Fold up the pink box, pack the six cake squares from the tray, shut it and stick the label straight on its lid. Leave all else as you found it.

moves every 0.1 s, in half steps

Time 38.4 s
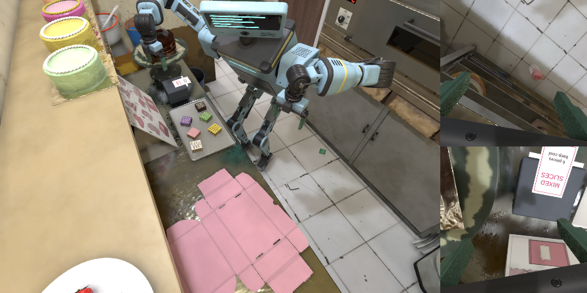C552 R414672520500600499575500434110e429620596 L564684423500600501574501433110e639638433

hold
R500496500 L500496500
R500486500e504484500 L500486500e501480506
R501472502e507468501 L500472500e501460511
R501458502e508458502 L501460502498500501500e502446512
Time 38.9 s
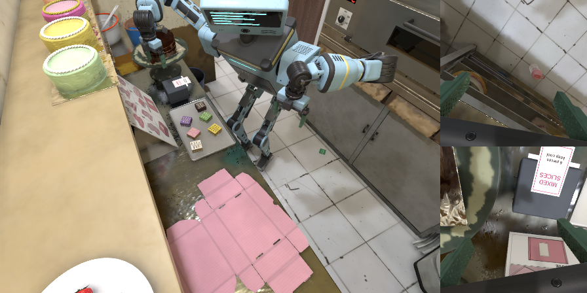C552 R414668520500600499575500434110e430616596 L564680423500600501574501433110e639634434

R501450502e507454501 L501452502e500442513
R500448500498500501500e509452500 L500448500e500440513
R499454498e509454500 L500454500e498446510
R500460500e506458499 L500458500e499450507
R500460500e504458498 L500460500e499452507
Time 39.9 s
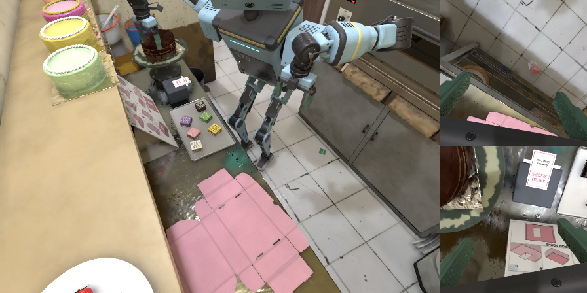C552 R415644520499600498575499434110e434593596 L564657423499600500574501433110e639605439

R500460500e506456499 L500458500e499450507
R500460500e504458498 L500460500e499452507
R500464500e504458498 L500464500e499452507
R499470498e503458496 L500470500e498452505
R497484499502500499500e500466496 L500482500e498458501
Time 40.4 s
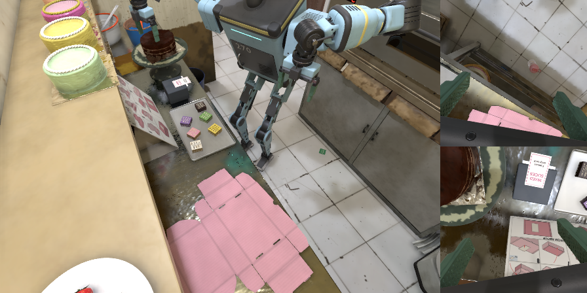C552 R415634520499600499575500434110e435581595 L564647424499600500574501433110e639592441

R497496499 L499496498
L499502498502500499500
hold
hold
hold
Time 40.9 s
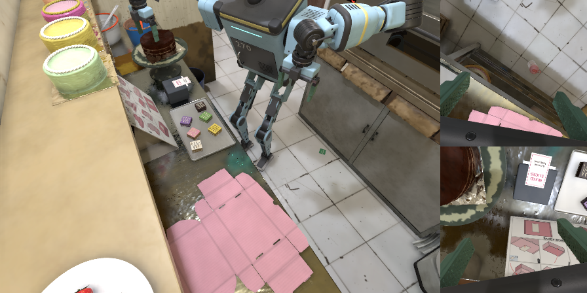C552 R414634520500600499575500434110e435579594 L564646423500600501574501433110e638590441

hold
R500500500 B500501500
B501504499
B502506498
B502509498
B502511498
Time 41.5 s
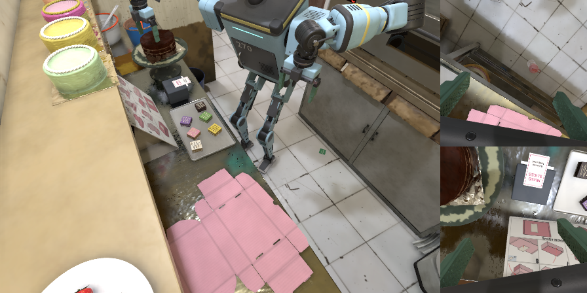C552 R415634518500600499575500433110e436579593 L564646421500600501574501433110e639589438

B503513497
B504516496
B504518496
B505520495
B505522495
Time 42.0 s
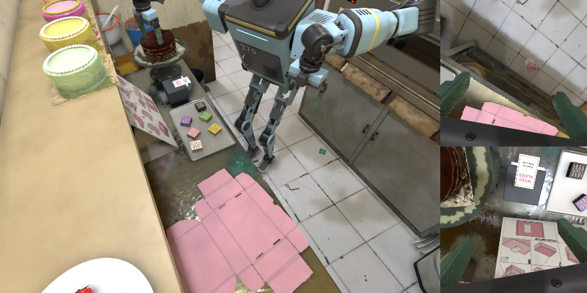C552 R420634513500600499574500432110e442579587 L568646414500600501573501432110e643589430

B506524494
B506526494
B507528493
B507530493
B507532493
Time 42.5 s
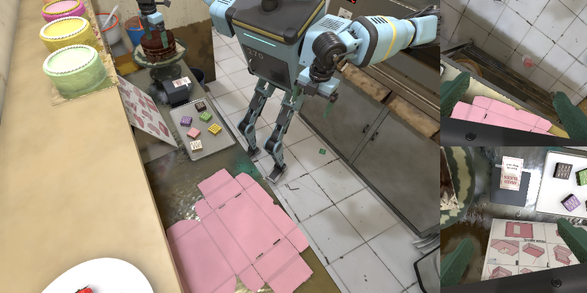C552 R428634504500600499572500431110e451579578 L573646401500600501571501430110e648589416

B507533492
B508534492
B509535492
B509537491
B509538491
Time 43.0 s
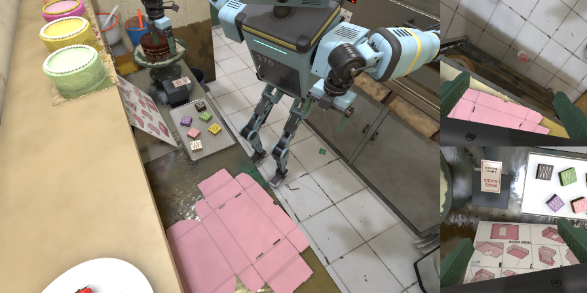C552 R437634492500600499570500428110e463579565 L579646385500600501569501428110e655589397

B509539491
B509539491
B510540490
B510540490
B510540490
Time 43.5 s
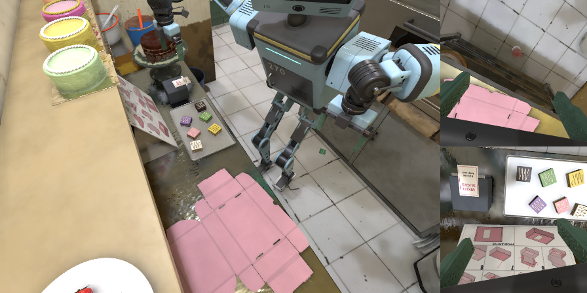C552 R448634478500600499567500426110e476579550 L586646366500600501567501425110e662589375

B509541491
B509541491
B510541490
B510540490
B510540491
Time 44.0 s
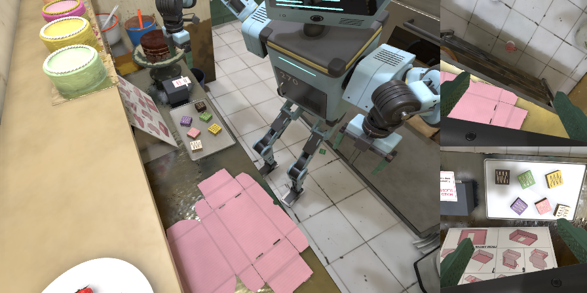C552 R458634464500600499565500424110e489579535 L592646347500600501564501423110e669589353

B509539491
B509539491
B509538491
B509537491
B508535491
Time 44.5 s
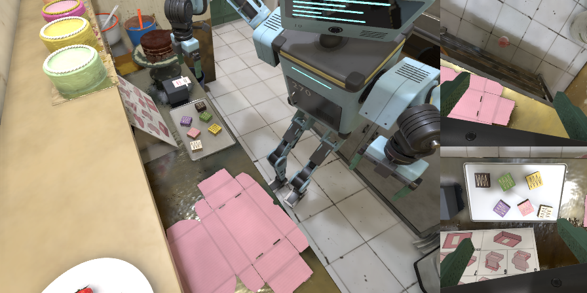C552 R467634451500600499562500422110e501579519 L597646330500600501561501421110e674589332

B508534492
B508533493
B508531493
B507529493
B506528493
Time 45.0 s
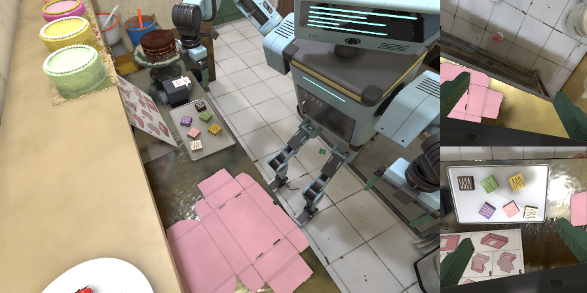C552 R475634437500600499560500420110e510579506 L601646312500600501559501419110e678589314

B506526494
B506524494
B505522495
B505520495
B504518496
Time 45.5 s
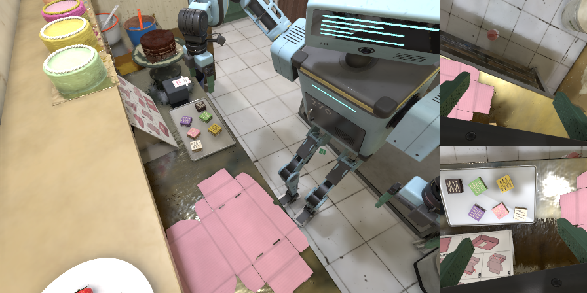C552 R480634428500600499558500419110e517579496 L604646300500600501557501418110e680589301

B504516496
B503513497
B502511497
B502508498
B501506499
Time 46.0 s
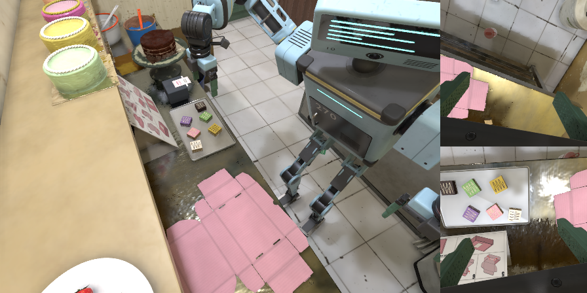C552 R483634423500600499557500418110e520579491 L605646294500600501556501417110e682589294

hold
B500501500
hold
hold
hold
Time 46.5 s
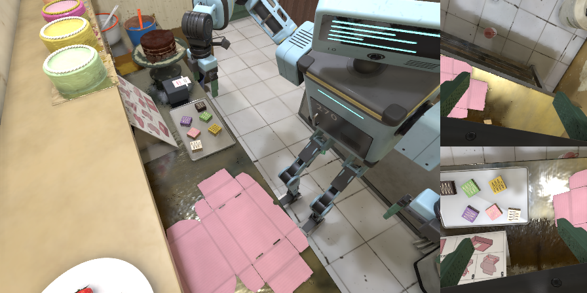C552 R483634423500600499557500418110e521579490 L605646294500600501556501417110e682589293

hold
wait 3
L502502499
L503504496501496502500
L505506493502494504500
L508508489502492504500
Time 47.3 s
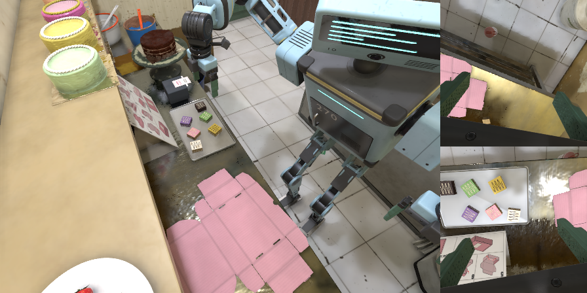C552 R483634423500600499557500418110e521579490 L606647293499600502558502419110e683591292

L511512487502488504500
L512518484503486505500
L512522484504484507500
L512526484506484508500e527540495
L510532485506482508500e524546494
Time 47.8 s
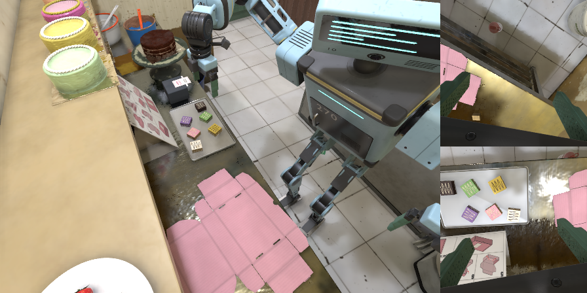C552 R483634423500600499557500418110e521579490 L609652289493600505568509427110e689600291

L505536488506482508500e521556489
L501542493509482509500e515564485
L494546497511484508500e511570483
L488550502511486508500e500570482
L478550510511488508500e497574481
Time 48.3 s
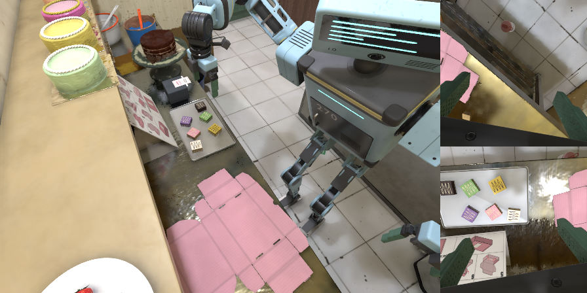C552 R483634423500600499557500418110e520579490 L608663288484598512577520440110e693618287

L468550517511490508500e483580477
L459550524510492506500
L451548531510494506500e464570474
L444544539509498504500e453566475
L437538547505502504500e438560474
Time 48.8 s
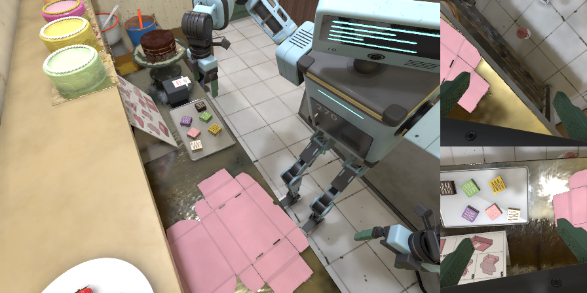C552 R483634423500600499557500418110e521579490 L598675294478596520579529447110e684638281

L433534554504504503500e432554475
L431528557502506504500e424540477
L430522560497510504500e416530479
L434518563495510503500e411522482
L437514565492512502500e408510485
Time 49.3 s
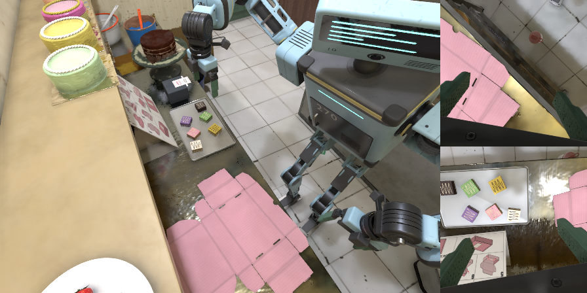C552 R483634423500600500557500418110e521579490 L578683310477595521575531441110e663648275

L444510564489512501500e410500489
L449506561486512503500e409488494
L455506556483512502500e412480497
L459504551481514503500e414472500
L465504546481512503500e420466507
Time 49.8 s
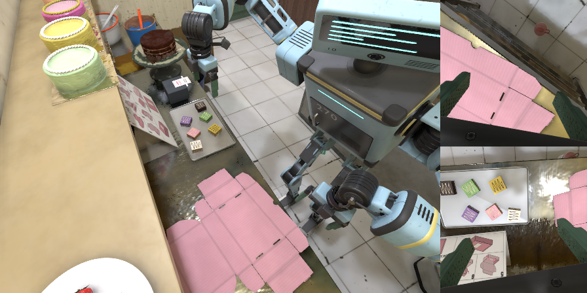C552 R483634423500600500557500418110e521579490 L565685326477597510567523429110e638644273

L472504540481510503500e428464509
L477502533479510502500e433460511
L480502526479510502500e440460511
L481502519481508503500e448460514
L485502515481506503500e454462516
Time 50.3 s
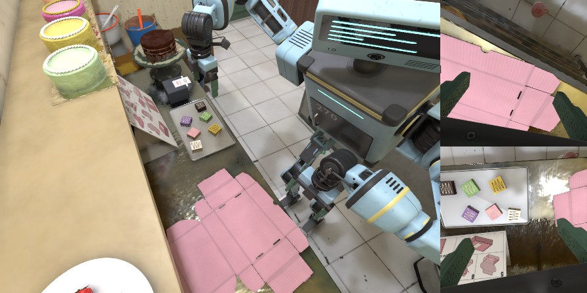C552 R483634423500600500557500418110e521579490 L559686334475597493560510420110e620634276

L490500510484506504500e463466515
L492500506486506503500e471470513
L494502506488504502500e476476510
L495500503492502502500e480480513
L496500502494502501500
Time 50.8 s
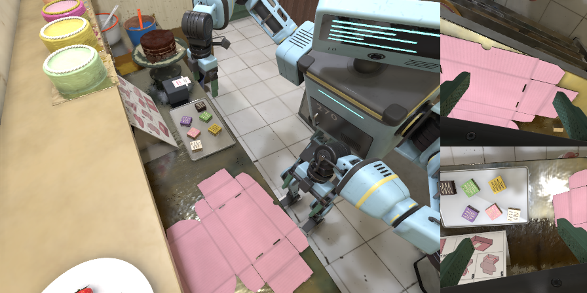C552 R483634423500600499557500418110e521579490 L556686336472594482556501417110e613627280

hold
hold
L500500500
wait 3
R499500503
R498500508
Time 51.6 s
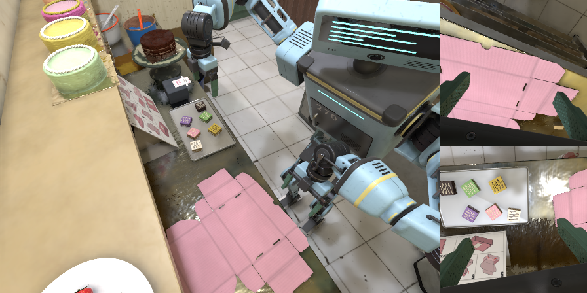C552 R483634423500600499557500418110e521579491 L556686336472594481556500417110e612626280

R497500515500502500500
R497500524e508502519
R496500531500502500500e512502523
R496502539498502501500e513506529
R497504545499504498500e514510535
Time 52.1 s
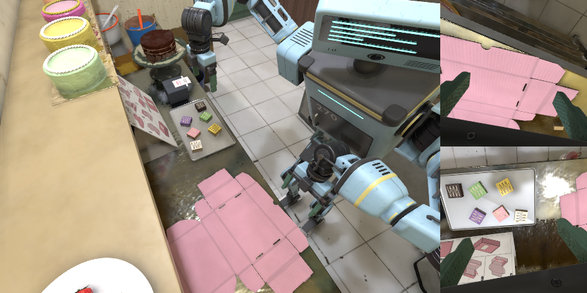C552 R482634431500600499555499417110e523581496 L556687336472594481556500417110e612626280

R497506549499504498500e515512537
R497510554499504498500e515518542
R501512556496502497500e517522545
R504516559495500496500e519526549
R507522560496500493500e519532549
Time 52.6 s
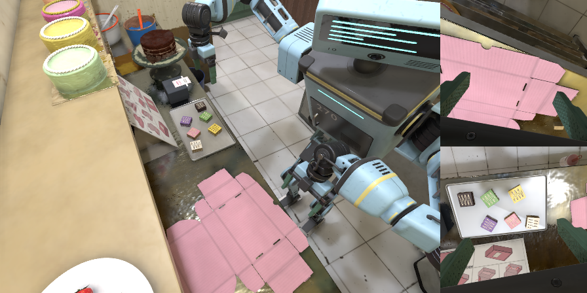C552 R482637444502600496554496416110e527586508 L556686336472594481556500417110e612626280

R510528556496500493500e516538548
R515534549494496492500e516542546
R518538542494494492500e513548545
R522544538493492490500e509556543
R524548528492490489500e506560537
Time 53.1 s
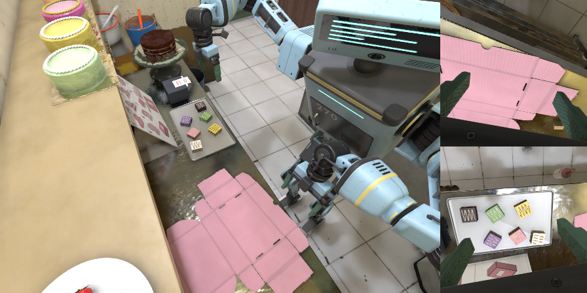C552 R487648458511599489557485419110e531599521 L556686336472594481556500417110e612626280

R526552518490486490500
R526554506490482490500e498568526
R528554492487478489500e490572519
R523556479485476490500e482572509
R518554466483474493500e475578500
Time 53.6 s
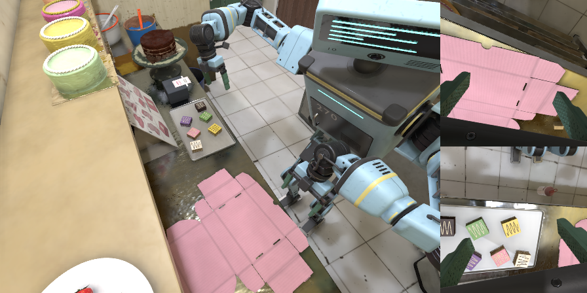C552 R492661458521596482567472432110e530617527 L556686336472594481556500417110e612626280

R514554450482472496500e468580490
R508548434479470500500e460576476
R502546419479468502500e454574468
R498540406478468505500e449568455
R495530394478468510500e443554440
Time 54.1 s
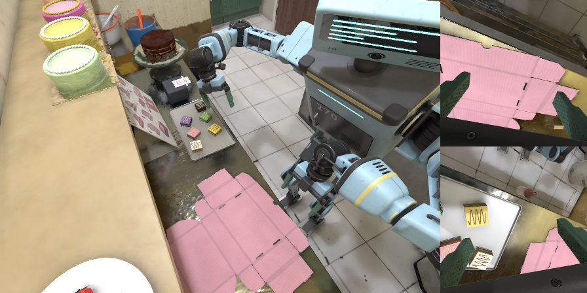C552 R494675436528591470585462463110e519637519 L556687336472594481556500417110e612626280

R498526386479466511500e444550433
R500516382480464513500e443534424
R505514382482464517500e447524417
R510508383485464519500e449512414
R514500386488466520500e454498414
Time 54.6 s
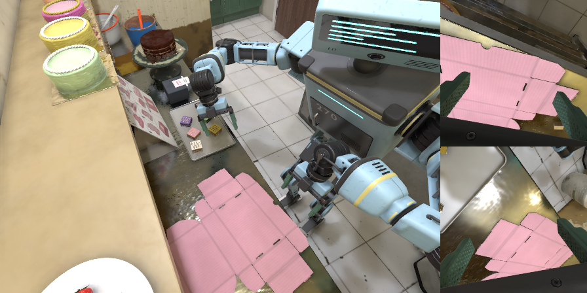C552 R495678404526590465596472499110e504646498 L556687336472594481556500417110e612626280

R518498393489466522500e459488415
R518494402490466524500e466480416
R520494410493468524500e472474418
R520490419495470525500e477468424
R522492427497472524500e483466430
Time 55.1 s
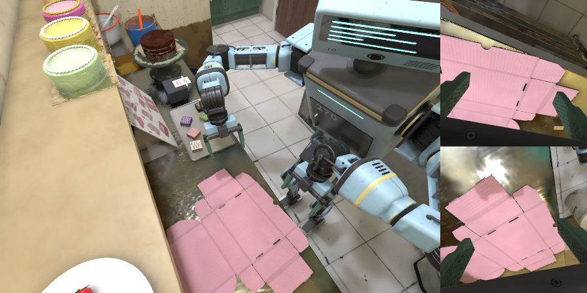C552 R500677380517593467595494530110e495640476 L556687336472594481556500417110e612626280

R520492435498474522500e488464431
R516492444498476522500e492464443
R513492452500478521500e495466448
R512494459499480519500e499468455
R511494465500484516500e501472459
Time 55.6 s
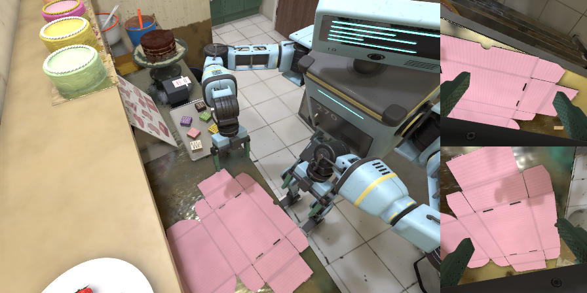C552 R504675366506595468586511549110e493631461 L556686336472594481556500417110e612626280

R508496473500488513500e501476472
R506498481501490511500e501482477
R504494486500492509500e501484486
R502498492
hold
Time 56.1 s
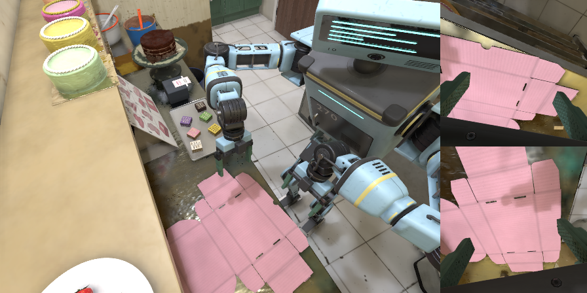C552 R506674362501595469582517555110e493626455 L556686336472594481556500417110e612626280

R500502500500500500500
hold
R500500500
R499500498500500500490 L500502500500500500496
R495510487 L502512512496500505500
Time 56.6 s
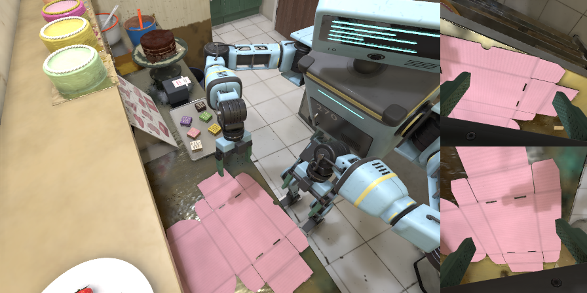C552 R506674361501595469582517555100e493626455 L556687336471594481556500417106e612626280

R490524469498500501476 L507524530490500512491
R483538448496500502500 L513540550485500519500
R477548431494498501476 L518552563484500525492e420540550
R474556421 L521560573481500528500e402556571
R474560417494500501475 L521562573479500529500e398572593
